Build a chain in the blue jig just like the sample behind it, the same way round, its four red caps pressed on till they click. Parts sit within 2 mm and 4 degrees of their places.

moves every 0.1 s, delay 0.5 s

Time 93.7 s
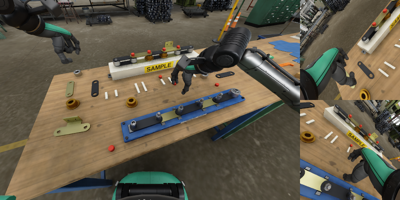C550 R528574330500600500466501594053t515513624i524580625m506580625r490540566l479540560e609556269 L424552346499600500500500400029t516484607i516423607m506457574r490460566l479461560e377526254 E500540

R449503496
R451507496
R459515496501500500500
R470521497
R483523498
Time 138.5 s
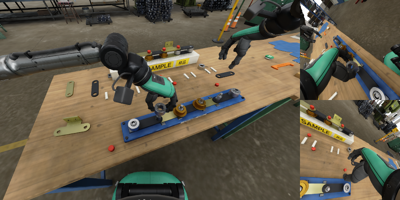C550 R579554347500600500499500600053t515512624i524581625m506581625r490540566l479539560e620543258 L508573299499600500400499491034t515479624i524429625m506429625r490457556l478458551e402532285 E500540

L500513500t502485497i498506499
L500514500
L500514499
L500514500
L500513500
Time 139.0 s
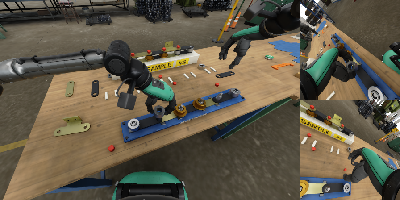C550 R579554347500600500499500600053t515512624i524581625m506581625r490540566l479539560e620543258 L508577299496600500400496492035t514479624i524430625m507429625r490457556l478458551e402533285 E500540

L499508500
L499502499
hold
hold
hold
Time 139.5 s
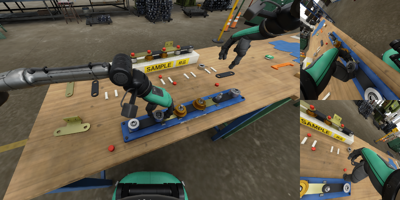C550 R579554347500600500499500600053t515512624i524581625m506581625r490540566l479539560e620543258 L508585299496600500400496492035t515479624i524429625m507429625r490457556l478458551e402537285 E500540

Lt500492499i500503499m500504499
Lt500501500i500501500m500501500
Li500499500m500499500
Lt500502500i500498500m500498500
Lt500502500i500498500m500498500
Lt500503500i500497500m500498500
L500500500t500506500i500492500m500491500r500502504l500501502
Lm500492500l501502505
Lm500495500r500502507l500501504
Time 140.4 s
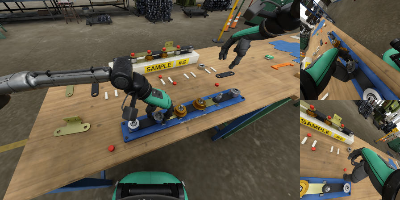C550 R579554347500600500499500600053t515512624i524581625m506581625r490540566l479539560e620543258 L508587299497600500400497491038t515481624i524428625m507428625r490457556l478458551e402538285 E500540

Lr500500504l500501502
Lr500500504l500500502
Lr500500502
Lr500500502
Lr500500502l500500502
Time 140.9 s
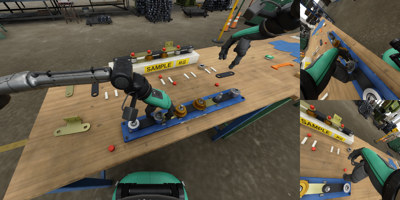C550 R579554347500600500499500600053t515512624i524581625m506581625r490540566l479539560e620543258 L508587299497600500400497492052t514487624i524420625m507419625r490459559l479460554e402538285 E500540

hold
Lr500501501
Lr500501501l501500501
L500496500
L500490500
L500482499e501489501
L500475499e500486501
L500472499e501487501
L500472500t500499500e501488501
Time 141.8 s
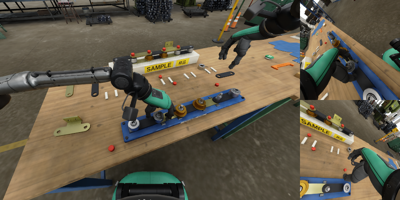C550 R579554347500600500499500600053t515512624i524581625m506581625r490540566l479539560e620543258 L508587299497600500400497492053t515488624i524419625m507419625r490460566l478460559e402538285 E500540

L500475500
L500481500
L500487500
L500494500
hold
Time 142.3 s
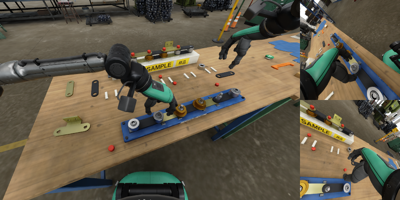C550 R579554347500600500499500600053t515512624i524581625m506581625r490540566l479539560e620543258 L508577299496600500400496491053t515488624i524419625m507419625r490460566l479460559e402533285 E500540

hold
hold
B501500499
B504493491
B510481477
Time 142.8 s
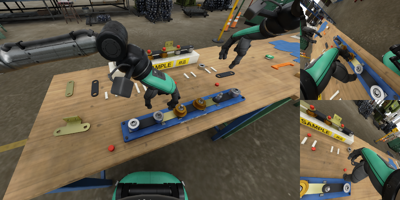C550 R579554347500600500499500600053t515512624i524581625m506581625r490540566l479539560e620542258 L508569299496600500400496491053t515487624i524419625m507419625r490460566l479460559e402529285 E500540

B517468461
B523458447
B526450438
B527447434
B526448436
B523454443
B519463454
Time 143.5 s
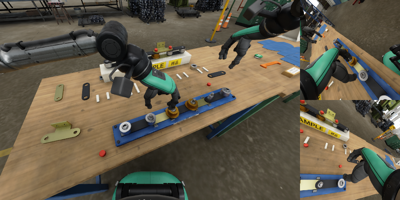C550 R579553347501600501499499600053t515512624i524581625m506581625r490540566l479539560e622543259 L508569299497600500400497491053t515487624i524419625m507419625r490460566l479460559e404529286 E500540

B513476469
B506489486
hold
hold
hold
